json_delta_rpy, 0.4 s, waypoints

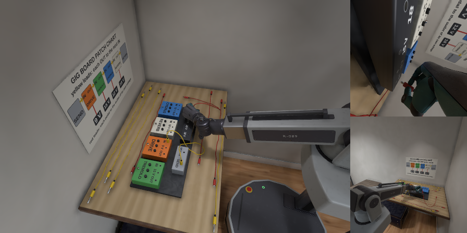R 655 -204 101, -5 -93 -37, 100 -4 -1, 0, tips 19 38 104, 19 58 104, 7 33 70, -8 29 64, -17 31 56. Base. Camera 468 597 902, 24 -65 -72, -94 -34 -1

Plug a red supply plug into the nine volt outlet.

{"arm": {"position": {"x": -3.2, "y": 3.1, "z": -8.0}, "rotation": {"roll": -2.7, "pitch": 5.0, "yaw": -0.2}, "thumb": {"thumb_x": 2.3, "thumb_y": 13.2, "thumb_z": -10.1}, "index": {"index_x": 2.1, "index_y": -8.5, "index_z": -5.1}, "middle": {"middle_x": -0.1, "middle_y": -0.6, "middle_z": 0.6}, "ring": {"ring_x": -0.3, "ring_y": 0.1, "ring_z": -1.3}, "little": {"little_x": 0.2, "little_y": 0.1, "little_z": 1.2}}, "base": {"forward": -0.1, "left": 0.5, "turn_left": 0.0}}
